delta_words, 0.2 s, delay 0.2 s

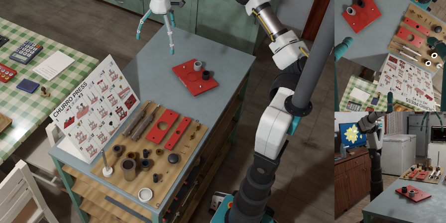R -27 1020 1196, 0 100 0, -54 0 -84, 175, tips 0 -96 200, 83 48 200, -83 48 200. Base. Camera 1461, 0 78 62, 100 0 0

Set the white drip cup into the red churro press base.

R right 0 B481585522
